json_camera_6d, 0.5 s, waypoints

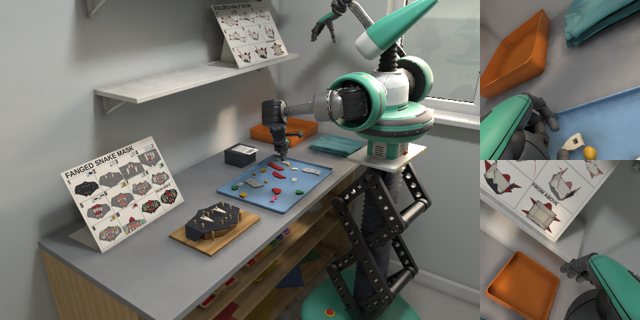R 410 -590 1979, 2 92 40, -78 -23 58, 96, tips 15 -12 123, 21 106 124, 4 106 125, -13 107 122, -28 104 102. L 219 -4 1999, 2 91 41, -27 40 -88, 14, tips 18 -26 107, 17 -67 108, 7 -44 71, -10 -40 62, -22 -40 56. Base. Camera 827, -2 -92 -40
{"right": {"position": [0.410, -0.590, 1.979], "rotation": [-0.623, 0.326, -0.711, -0.782, -0.231, 0.579], "gripper": 0.096, "thumb": [0.015, -0.012, 0.123], "index": [0.021, 0.106, 0.124], "middle": [0.004, 0.106, 0.125], "ring": [-0.013, 0.107, 0.122], "little": [-0.028, 0.104, 0.102]}, "left": {"position": [0.219, -0.004, 1.999], "rotation": [0.963, 0.088, -0.255, -0.269, 0.396, -0.878], "gripper": 0.014, "thumb": [0.018, -0.026, 0.107], "index": [0.017, -0.067, 0.108], "middle": [0.007, -0.044, 0.071], "ring": [-0.010, -0.040, 0.062], "little": [-0.022, -0.040, 0.056]}, "base": [0.000, 0.000, 0.000]}

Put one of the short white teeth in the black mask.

{"right": {"position": [0.411, -0.591, 1.979], "rotation": [-0.624, 0.327, -0.710, -0.781, -0.228, 0.581], "gripper": 0.096, "thumb": [0.015, -0.012, 0.123], "index": [0.021, 0.106, 0.124], "middle": [0.004, 0.106, 0.125], "ring": [-0.013, 0.107, 0.122], "little": [-0.028, 0.104, 0.102]}, "left": {"position": [0.219, -0.006, 1.998], "rotation": [0.957, 0.096, -0.275, -0.290, 0.393, -0.873], "gripper": 0.014, "thumb": [0.018, -0.026, 0.107], "index": [0.017, -0.068, 0.107], "middle": [0.007, -0.043, 0.074], "ring": [-0.010, -0.040, 0.066], "little": [-0.022, -0.040, 0.059]}, "base": [0.000, 0.000, -0.001]}
